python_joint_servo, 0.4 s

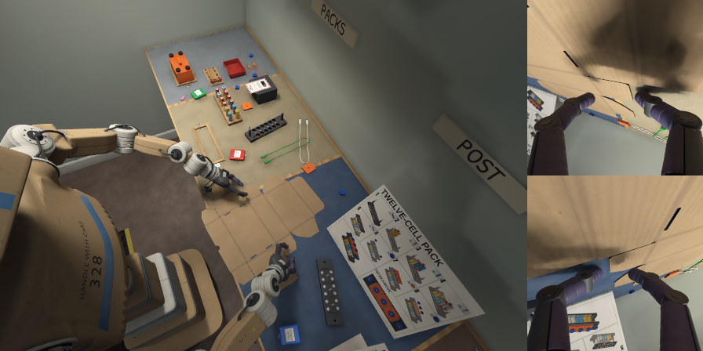R joints 46 20 -56 58 -27 -21 -6, 599 -155 873, 62 36 -70, -11 92 38, 31, tips 0 -23 146, 0 24 147. L joints 39 30 -57 78 -26 -29 0, 547 167 877, 62 -35 -70, 10 92 -37, 49, tips 0 33 146, 0 -33 147. Torso joints 602. Base. Camera 382 -319 1869, 24 44 -86, 90 -43 3
right.servo_j([0.803, 0.358, -0.981, 1.011, -0.473, -0.368, -0.100])
right.gripper.move(0.031)
right.move_thumb(0.000, -0.023, 0.146)
right.move_index(0.000, 0.024, 0.147)
left.servo_j([0.673, 0.523, -0.986, 1.370, -0.452, -0.507, -0.006])
left.gripper.move(0.049)
left.move_thumb(0.000, 0.033, 0.146)
left.move_index(0.000, -0.033, 0.147)
torso.move(0.602)
base.move(0.000, 0.000, 0.000)

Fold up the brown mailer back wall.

right.servo_j([0.806, 0.332, -0.991, 0.949, -0.457, -0.339, -0.120])
right.gripper.move(0.034)
right.move_thumb(0.000, -0.026, 0.147)
left.servo_j([0.672, 0.504, -0.993, 1.325, -0.435, -0.490, -0.019])
left.gripper.move(0.051)
left.move_thumb(0.000, 0.035, 0.147)
